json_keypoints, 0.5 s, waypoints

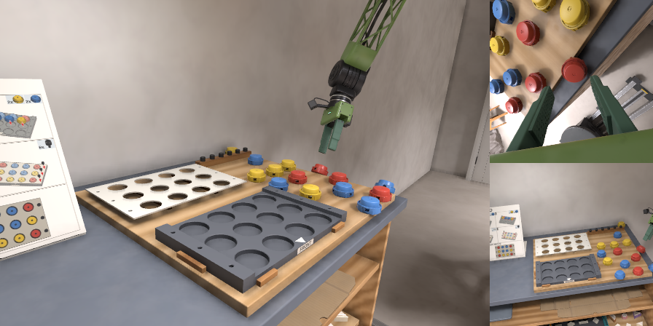R 857 -176 80, 21 43 -88, 27 -89 -37, 54. Base. Camera 1021 793 301, 8 -96 -28, -99 -10 5
{"arm": {"points": [831.3, -227.5, 185.6, 846.9, -142.7, 94.2, 867.1, -208.8, 66.6]}, "base": [0.0, 0.0, 0.000]}

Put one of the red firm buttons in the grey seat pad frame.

{"arm": {"points": [834.7, -196.5, 137.8, 860.1, -121.9, 40.0, 879.7, -191.1, 20.7]}, "base": [0.1, 0.0, 0.000]}
